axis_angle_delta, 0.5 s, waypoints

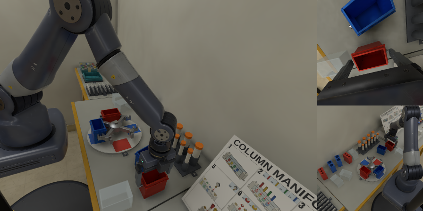R 419 -314 874, 0 0 -100, 100 -2 0, 109. Base. Camera 195 -583 1363, 50 70 -50, 85 -50 15

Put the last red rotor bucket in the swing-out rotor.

position: 0.0 0.0 -0.3; gripper: 8.7
base: 0.0 0.0 0.0
